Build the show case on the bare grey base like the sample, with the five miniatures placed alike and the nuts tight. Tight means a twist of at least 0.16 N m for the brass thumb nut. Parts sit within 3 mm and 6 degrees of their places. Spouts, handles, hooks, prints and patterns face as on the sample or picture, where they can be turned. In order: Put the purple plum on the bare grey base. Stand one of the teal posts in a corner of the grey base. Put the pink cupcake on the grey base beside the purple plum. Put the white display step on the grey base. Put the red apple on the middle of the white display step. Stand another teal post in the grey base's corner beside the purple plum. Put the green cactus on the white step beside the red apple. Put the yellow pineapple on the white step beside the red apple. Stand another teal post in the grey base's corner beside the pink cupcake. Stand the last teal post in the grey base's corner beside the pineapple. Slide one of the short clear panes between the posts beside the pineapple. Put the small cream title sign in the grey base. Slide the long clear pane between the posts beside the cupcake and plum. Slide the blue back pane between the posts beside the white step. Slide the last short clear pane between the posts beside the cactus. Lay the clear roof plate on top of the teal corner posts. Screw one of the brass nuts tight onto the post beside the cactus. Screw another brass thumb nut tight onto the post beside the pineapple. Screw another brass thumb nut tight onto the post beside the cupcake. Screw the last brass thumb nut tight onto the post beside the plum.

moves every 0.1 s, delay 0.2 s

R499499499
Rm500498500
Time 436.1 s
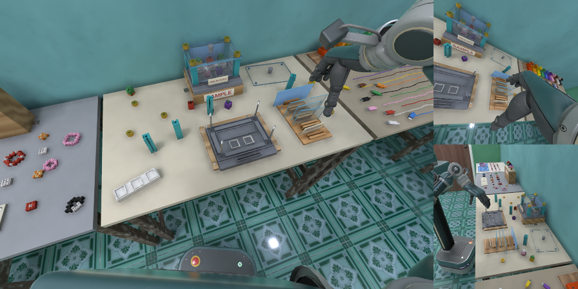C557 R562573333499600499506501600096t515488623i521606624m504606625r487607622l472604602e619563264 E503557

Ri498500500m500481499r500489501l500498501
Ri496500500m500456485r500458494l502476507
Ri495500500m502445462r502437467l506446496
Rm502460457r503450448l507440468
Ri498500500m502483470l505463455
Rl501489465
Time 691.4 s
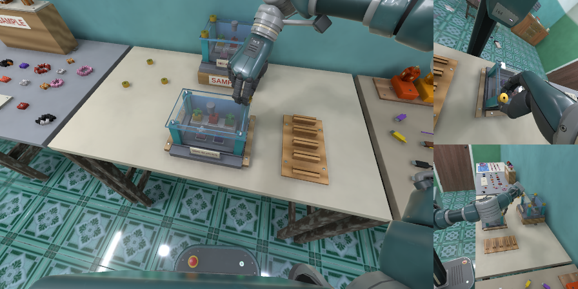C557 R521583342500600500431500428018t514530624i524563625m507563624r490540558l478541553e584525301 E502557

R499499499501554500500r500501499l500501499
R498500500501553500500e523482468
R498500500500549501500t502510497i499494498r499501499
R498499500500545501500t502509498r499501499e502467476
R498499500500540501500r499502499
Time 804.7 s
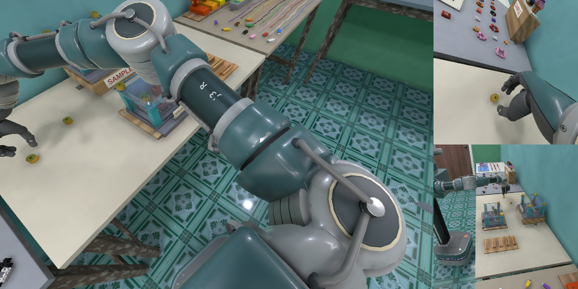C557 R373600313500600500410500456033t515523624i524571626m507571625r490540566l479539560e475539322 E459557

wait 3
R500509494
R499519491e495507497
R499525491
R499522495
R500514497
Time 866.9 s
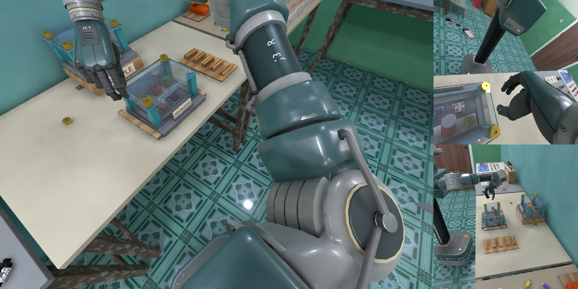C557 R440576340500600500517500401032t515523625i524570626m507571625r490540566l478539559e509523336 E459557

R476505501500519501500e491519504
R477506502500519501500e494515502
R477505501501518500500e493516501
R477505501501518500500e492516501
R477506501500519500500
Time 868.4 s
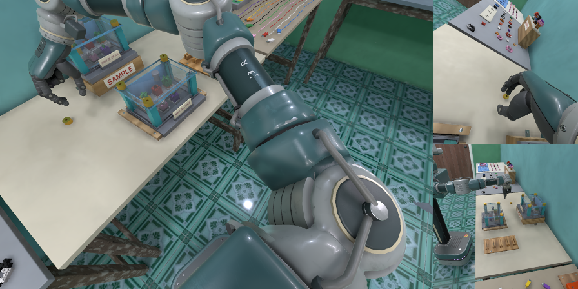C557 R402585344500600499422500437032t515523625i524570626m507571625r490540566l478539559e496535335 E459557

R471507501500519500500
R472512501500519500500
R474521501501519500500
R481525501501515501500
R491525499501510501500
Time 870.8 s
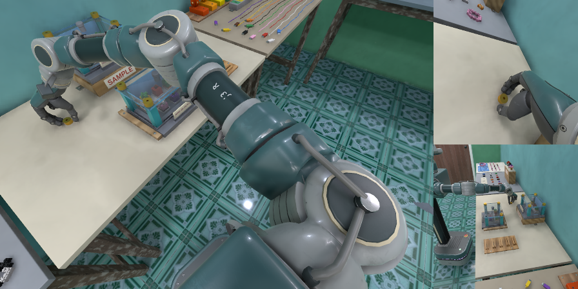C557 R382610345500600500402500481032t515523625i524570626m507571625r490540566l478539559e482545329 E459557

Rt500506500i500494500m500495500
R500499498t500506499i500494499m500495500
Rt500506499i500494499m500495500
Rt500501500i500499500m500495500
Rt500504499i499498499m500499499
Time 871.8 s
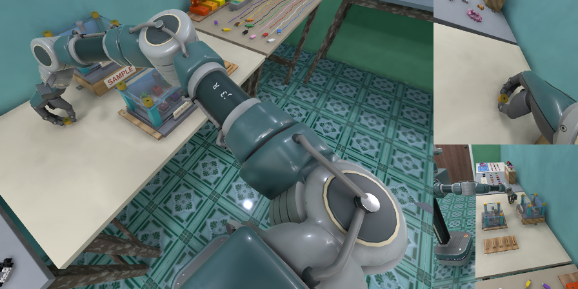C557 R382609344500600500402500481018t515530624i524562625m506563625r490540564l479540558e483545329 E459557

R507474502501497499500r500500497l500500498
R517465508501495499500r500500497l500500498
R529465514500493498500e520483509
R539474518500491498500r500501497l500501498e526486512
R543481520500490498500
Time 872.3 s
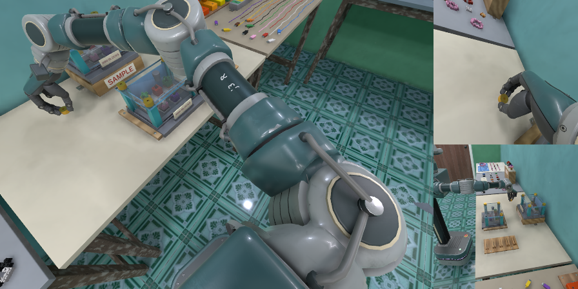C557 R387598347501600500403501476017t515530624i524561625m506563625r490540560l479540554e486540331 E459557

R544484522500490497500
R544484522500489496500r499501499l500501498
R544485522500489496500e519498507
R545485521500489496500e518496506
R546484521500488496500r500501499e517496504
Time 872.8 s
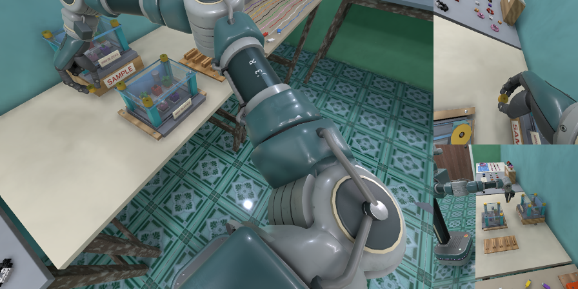C557 R410588359506600501410506458017t515530624i524561625m506563625r490541557l478541552e501535337 E459557

R546484520499487496500e514497502
R546484518499488496500
R546485516499488496500
R548485514499488496500
R548484510499489496500e519494501
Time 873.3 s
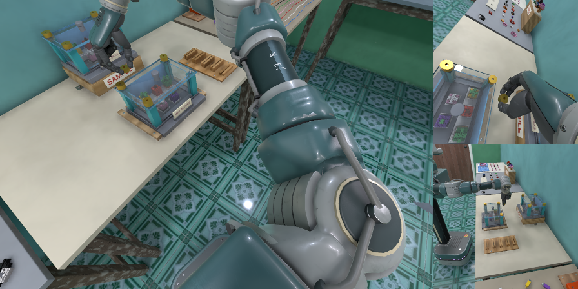C557 R435579371512599502422511439017t515530624i524561625m506563625r490542556l478541551e512533340 E459557

R549484506499489496500e522492501
R550485501499489496500e527494501
R550486496499491497500e532496502
R547494493499492497500e535499500
R543509493499493497500e533505500
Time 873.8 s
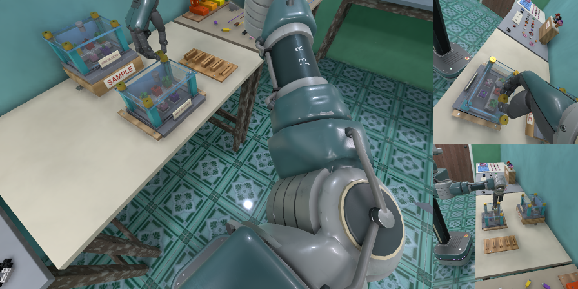C557 R462572375517598503437514424017t515530624i524561625m506563625r490542556l478541551e525530341 E459557

R530520494499494497500
R514523496
R503517498500498499500
R500507498
R500501498500500500500
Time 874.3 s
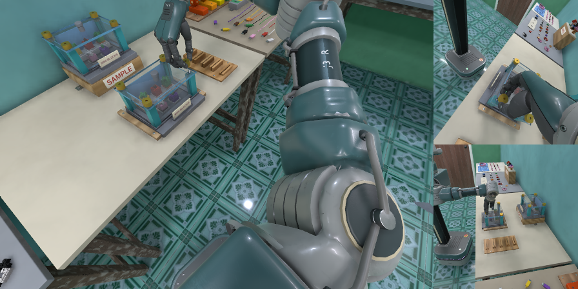C557 R478578373520598504445515418017t515530624i524561625m506563625r490542556l478541551e540532341 E459557

hold
hold
hold
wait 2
R501500497
R502502496
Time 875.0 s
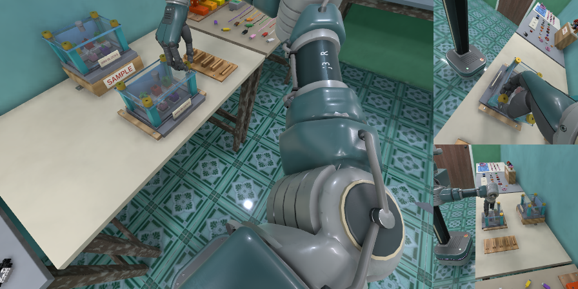C557 R478579373521598504446514417017t515530624i524561625m506563625r490542556l478541551e540533342 E459557

R502503497
R501503497
R500502498
R500501498
R501501499
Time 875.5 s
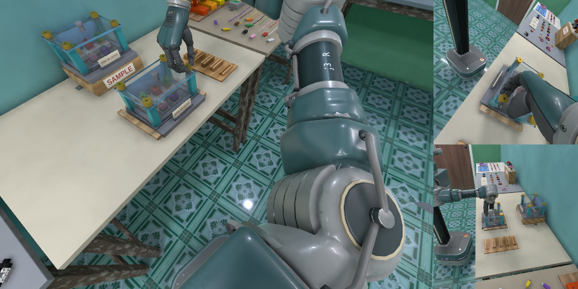C557 R479581372521598504446514417017t515530624i524561625m506563625r490542556l478541551e542533342 E459557

R502501499
R503501499500500501500
R504501499499500503500
R504501499499500507500
R503499499498500510500
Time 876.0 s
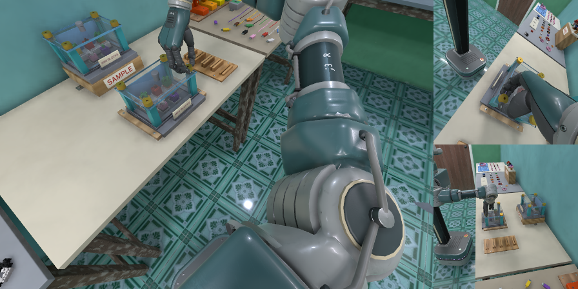C557 R480581372519598504446514417017t515530624i524561625m506563625r490542556l478541551e543534342 E459557

R503499499498500512500
R502500499498500512500
hold
R499501498500500502500t500515496i498492498r500501499
hold
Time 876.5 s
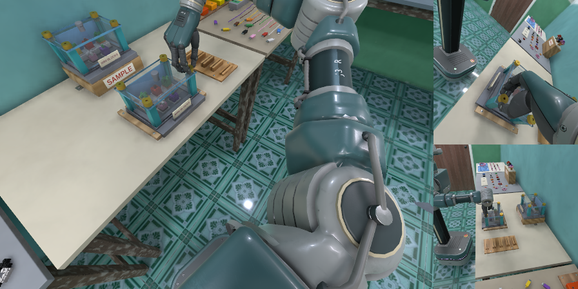C557 R480582372501600500444500417017t515530624i524561625m506563625r490542556l478541551e550538341 E459557

hold
hold
R499500499500505500500t500511497i499495498m500495499
R499500499500510500500e510498496
R500500498500515500500t501512496i499494498m500495498
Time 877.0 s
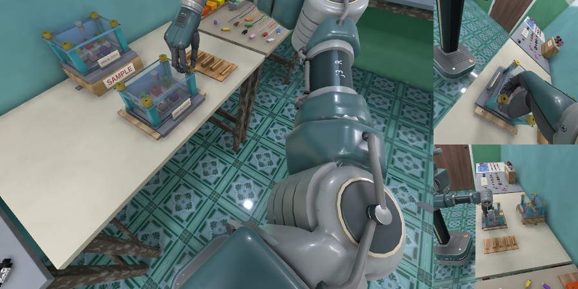C557 R480582372500600500444500417018t515529624i523561626m506563625r490543556l478541551e550538341 E459557

R500500498500519500500t501511497i499495498
R500500499500526500500
R500500499500534500500t502512497
R500500499501542500500e537503484
R500500499501547500500t503513497i499494499m500494498
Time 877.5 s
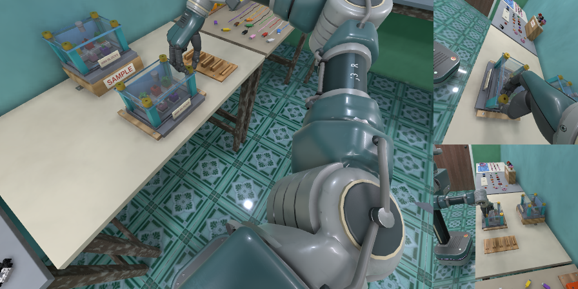C557 R480583372501600500417500444018t513529624i523561625m506563625r490543556l478541551e559538338 E459557

R500500499500548501500t503514496i499493498
R500500499500546501500t503515496i499492498m500492497
R500500499500544500500e516500490
R500500499499544500500
R500500498500545500500m499492497
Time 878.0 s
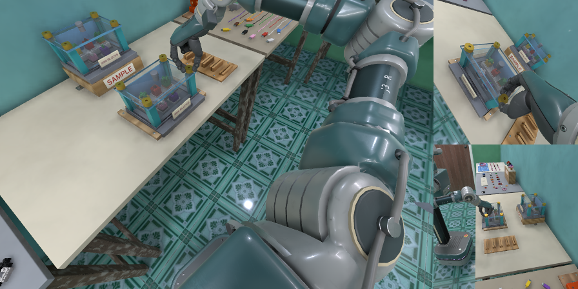C557 R480583373500600500403500525017t514530624i524561625m507563625r490543556l478541551e575540331 E459557

R500500498500546500500
R500500499500547500500e485487507
R500500499500549500500
R500500499500551500500
R501500499499551500500t504514496i498492497e462478513
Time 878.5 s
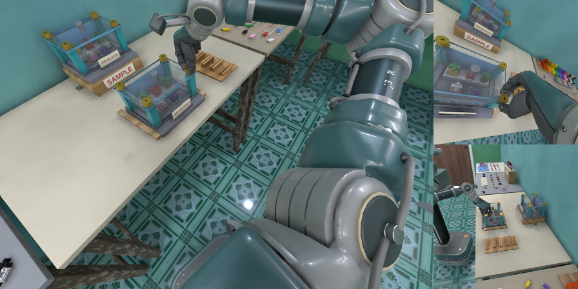C557 R480583373500600500454500589017t514530624i524561625m506563625r490543556l478541551e574537331 E459557

R501500499499551500500
R500500499499551499500
R500499499499551499500e453488510
R500499499500551500500
R500500498500551500500e458492504
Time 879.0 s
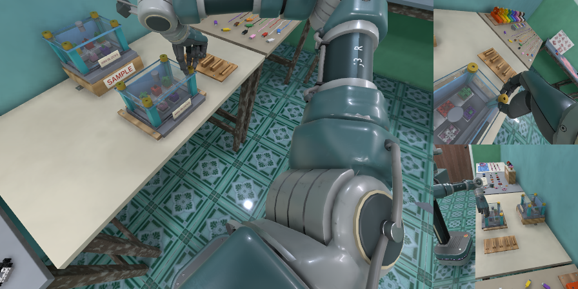C557 R480582373500600499546501589017t516530624i524561625m506562625r490543556l478541551e554527338 E459557

R500500498499551499500e460488500
R500499498499548499500e464487498
R500499499500539500500t500515496
R500499499501527500500
R500499498500514500500
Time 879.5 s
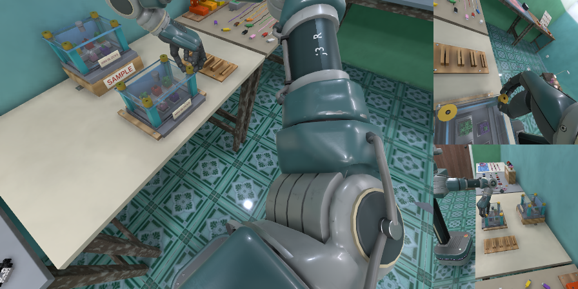C557 R480582373500600500598500518017t516530624i524561625m506563625r490543556l478541551e532521339 E459557

hold
hold
R500499498500498500500t501510497i499495498m500495498
R500498498500496500500t500502500i500499500m500499500
R500498498501493500500t500499500i500501500m500501500
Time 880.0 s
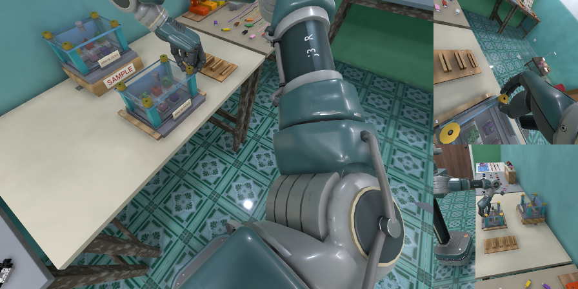C557 R480582373500600500600500500017t515529624i524561625m506563625r490543556l478541551e529522339 E459557

R500498498501487500500t500499500i500501500m500501500e505495498
R500498499500472500500t500498500i500502500m500502500
R500499499500456500500t499498500i500502500m500503500
R500500499500449501500t499497500i500505500m500505500r500499502l500499501e534497496
R500500498501448501500r500497503l500498505
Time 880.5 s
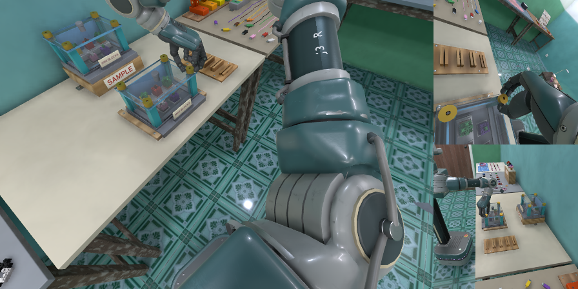C557 R481582373500600500595500532022t515527625i524564625m506565625r490543556l478541551e532520338 E459557

R499499498501448500500m500502500r500498506l500499504
R499499498500448500500r500499504
R499500499500448500500l501499504
R500500499501448500500r500500502l501499504
R500499498501448500500r500500502l501499504
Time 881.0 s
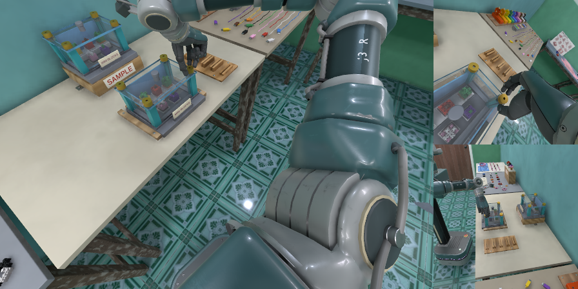C557 R480582373500600499526501596029t515524625i524569625m506569625r490540561l478540555e553522336 E459557

R500499498500448501500r500500502
R500500499500451501500r500500502
R500500499500454500500r500500502
R500500499500455500500r500500502
R500499499500456501500e504504498
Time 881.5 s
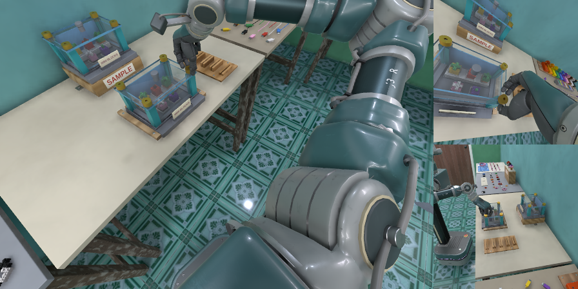C557 R480582372501600500437500578030t515524625i524569625m506569625r490540564l479539560e574535330 E459557

R501499499500456501500e497505503
R500498499500455500500
R501501499500454500500e482507512
R500499499501451500500
R500500498500448500500
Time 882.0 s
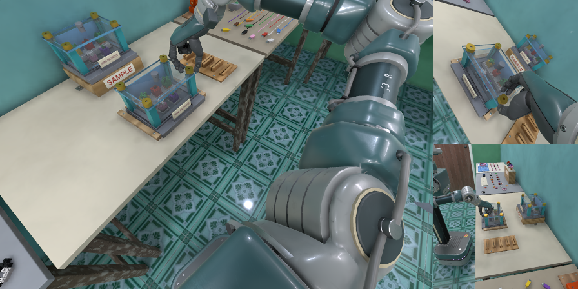C557 R480582372501600500400501506030t515524625i524569625m506569625r490540566l479539560e575539331 E459557

R500499498500447500500
R500499499500448500500e452495517
R500499499500448500500
R500499498501448500500e449493511
R501500498501455499500
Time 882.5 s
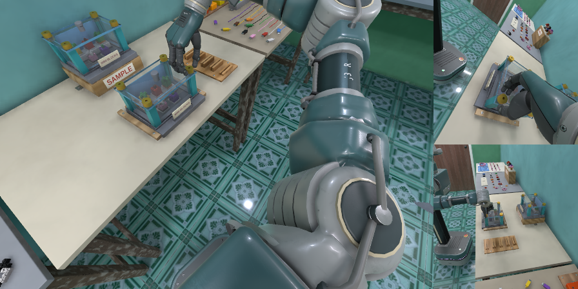C557 R480582372500600500437500422030t515524625i524569625m506569625r490540566l479539560e556539339 E459557

R501498499501462499500
R501499499501465499500e468489501
R500500498500466499500e468473496
R499499498500467499500e468467492
R500499499501468500500e471470491
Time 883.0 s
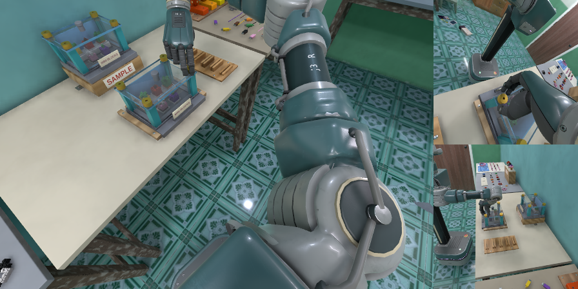C557 R480582372499600500510500400030t515524625i524569625m506569625r490540566l479539560e535535343 E459557

R501500500501469500500e477478492
R501500499500471500500e483486494
R501501499500480500500
R500500498
hold
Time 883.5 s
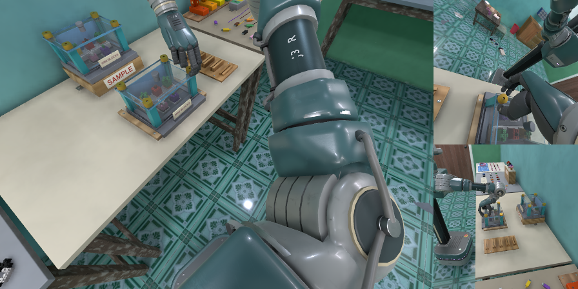C557 R480582373500600500561500421030t515524625i524569625m506569625r490540566l479539560e523521339 E459557

R500499498500500500500
hold
Rt500502500i500499500m500499500
R500500499500501500500t500506500i500495500m500495500
R500500499500503500500
R500500498500504500500t500502500i500499500m500499500
R500499498500504500500t501506498i499498499m500499499r500500499l500501499
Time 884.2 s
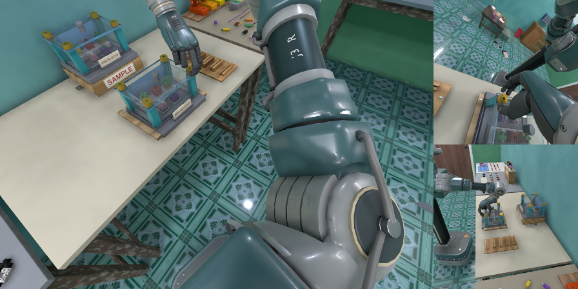C557 R480582373500600500564500423026t515526625i524567625m506567625r490540566l479539560e522521338 E459557

R500499498500506500500t501510497i499496499m500497498r500500497l500500497
R501499499500511500500t501511497l501500497
R501499498501519500500m500497499r500500497l501500497e509510504
R501499498501527500500t502511497i499496498m500496499r500500497l501501497e515517507
R500499498500538500500i499495498r500500497
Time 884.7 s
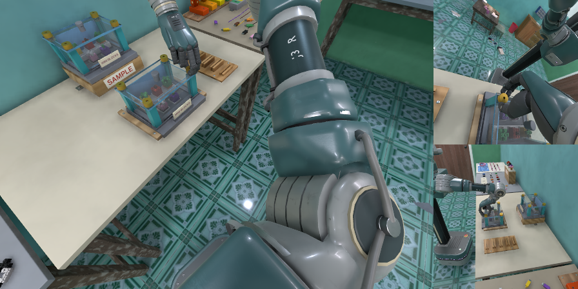C557 R480582373500600500554500416019t514530624i524564625m506564624r490540563l479539557e523522339 E459557

R500500497500548500500t503512497r500500497l500500498e533516505
R500500497500553500500r500501497l500500498e543517503
R500499497500554500500l500500498
R500499497500555500500r500501498l500501498e554516494
R499499498500555501500
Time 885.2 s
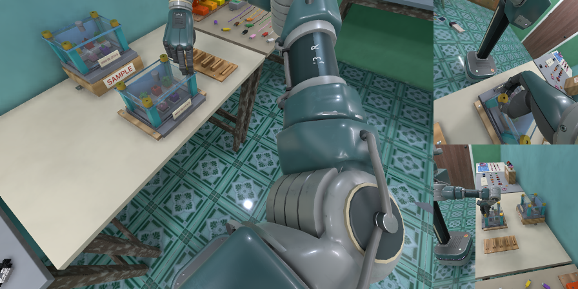C557 R480583372500600501483501401018t515530624i523564625m506563624r490540559l479540553e538529341 E459557

R499499498500555501500
R499499497500555501500r499501499l500501499e548505482
R499499497500552501500
R499499498500548501500
R498500498501545501500e524501486
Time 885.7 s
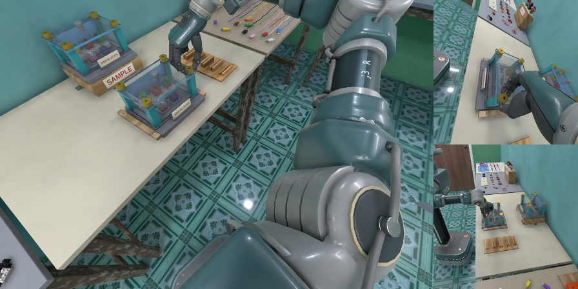C557 R480583372501600500407501463018t515530624i523564625m506563624r490541557l479541551e565535335 E459557

R498499498501544500500
R498499498500543500500e511505494
R499499498501543500500e505510499
R499499499501543500500
R499499499501545500500e490500507
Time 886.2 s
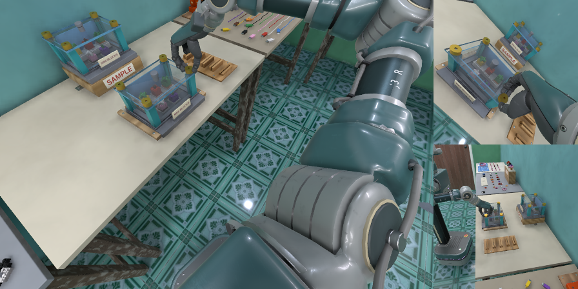C557 R480583373501600499411501545018t514530624i523564625m506564624r490542556l478541551e577536329 E459557

R499499499501549500500
R499499499500553500500
R499499499500555500500
R500499500500555499500
R500499500500554499500e450479512
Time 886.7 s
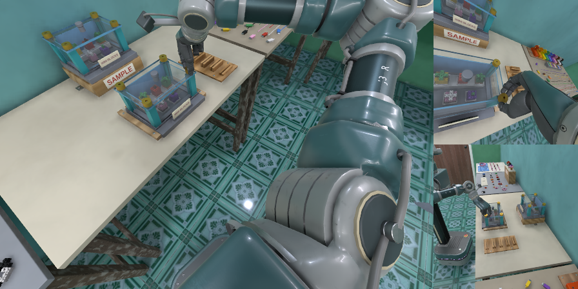C557 R480583373499600499477501597018t515531624i523564625m506564624r490542556l478541551e569534333 E459557

R500499499500555499500
R500498499500555498500e451484506
R500499499500551498500e456484502
R501498499500541499500e466488500
R501498499500529499500e477490498
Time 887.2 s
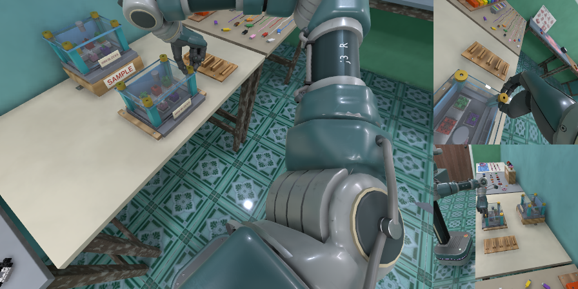C557 R480583373499600499571501570018t515530624i523564625m506563624r490542556l478541551e544525339 E459557

R501498499500515499500
R501498498
hold
hold
hold
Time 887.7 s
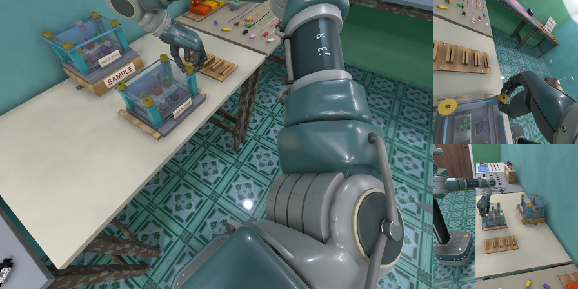C557 R481582373500600500595500532018t515530624i523564625m506563624r490542556l478541551e534520339 E459557

R500498499500498500500t500507498i500497499m500498499r500501500
R501498499500496500500t500502500i500499500m500499500r500501500
R501497499501493501500t500499500i500501500m500501500r500499500
R500497499501487500500t500499500i500502500m500502500r500499500
R500498499500471500500t500499500i500503500m500503500
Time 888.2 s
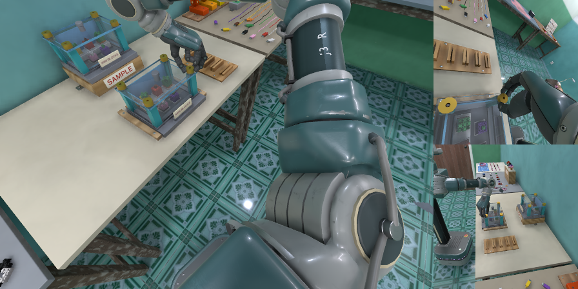C557 R481582373500600500594500535020t515529625i524564625m506563625r490543556l478541551e534520339 E459557

R500500499500456500500t500499499i500503500m500503500e533500496
R500499499501448501500t500498500
R499499498501447500500i500499500e546509493
R499500498500447500500t500498500i500499500m500501500r500500501l500500501
R499500498500447500500i500501501r500500503l500499503e549530492
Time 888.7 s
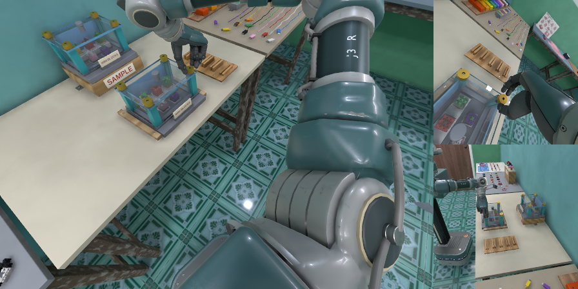C557 R481582373500600500549500587026t516526624i524568625m506567624r490542556l478541551e547521337 E459557

R500499499501447501500m500501501r500499503
R500499499501447501500m500501501r500499507l501498505
R499499498501450500500i500501500l500499503
R499500498500453500500m500501500l500500503e522515490
R499500499500455501500t499500500r500500502l500500502
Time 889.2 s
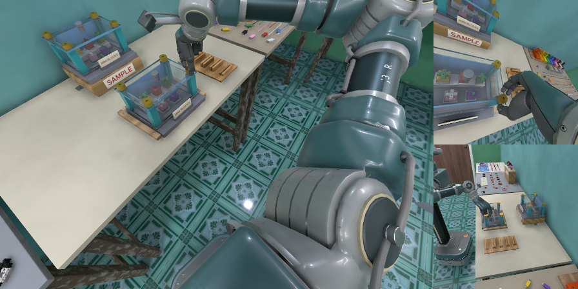C557 R480582373501600500455501589029t516525624i524568626m506569625r490540562l478539556e571534332 E459557

R500499499500456501500r500500502
R501499499500457501500l501500502
R500499499500457501500
R500499499500456500500
R500499499500452500500
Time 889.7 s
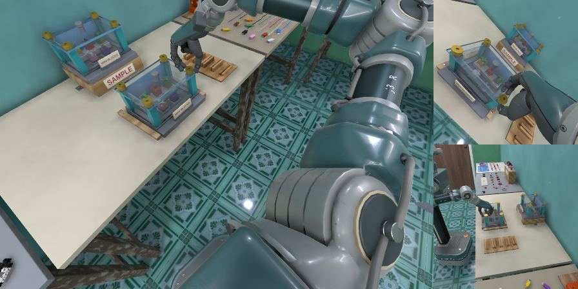C557 R480582373500600500404500528030t515525624i524569626m506569625r490540566l479539559e577539330 E459557

R500499498500448500500
R500500498501447500500e459494518
R500499498501447500500
R500498498500447500500
R500499498500446500500e447498513
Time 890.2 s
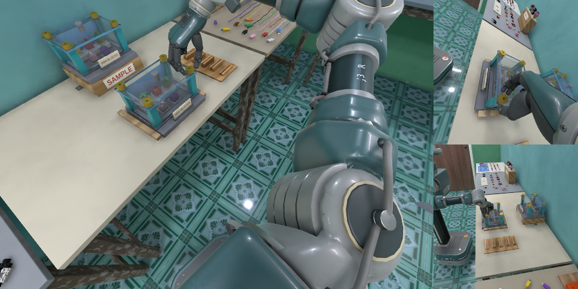C557 R480582373500600500420500440030t515524624i524569626m506569625r490540566l479540559e562538337 E459557

R500500499500447500500
R500500499501449499500e452493505
R500501499501454499500e458480499
R500500499501461499500e464468493
R502499499501466499500e468468491
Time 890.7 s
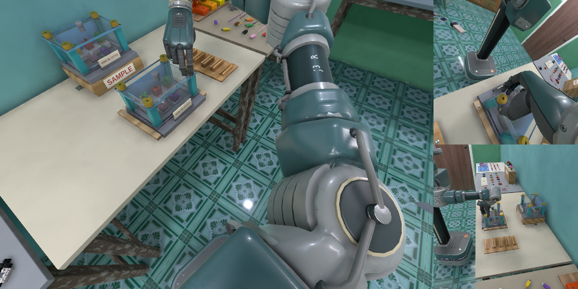C557 R480582372499600499504499400030t515524624i524569626m506569625r490540566l479540559e537536342 E459557

R502499499501468499500e475476491
R501500499500470500500e481485493
R500500499500478500500
R500500498500489500500
hold
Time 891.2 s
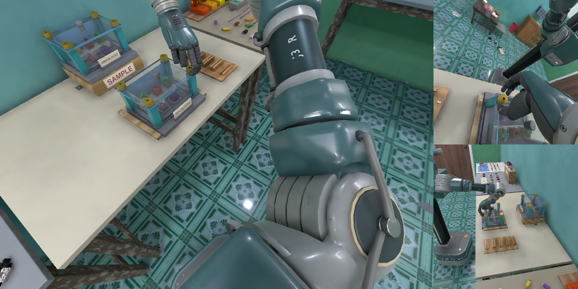C557 R481582373500600500560500420030t515524624i524569626m506569625r490540566l479540559e523521339 E459557

hold
hold
R500500499501502500500t500505500i500494500m500495500
R500500499501503500500
R500499499500504500500t500505500m500495500
R500499498500504500500i500499499m500499499
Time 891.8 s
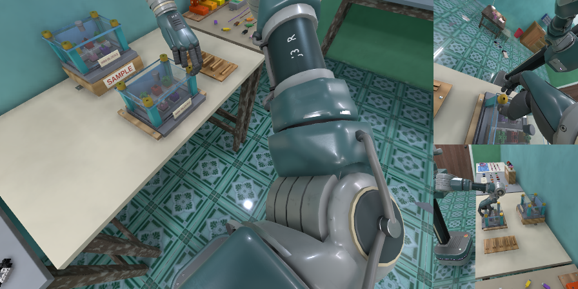C557 R481582373500600500563500423028t515526624i524568626m506568625r490540566l479540559e522521338 E459557

R500499498500508500500t501506498i499498499m500498499r500500498l500500498
R500499498500513500500t501510497i499496498m500497498r500500497
R501499499500521500500r500500497l501500497e509513506
R501499498500530500500t502510498i500495499m500496499r500500497e517518508
R500499498500541500500r500500497l501501498e526519507
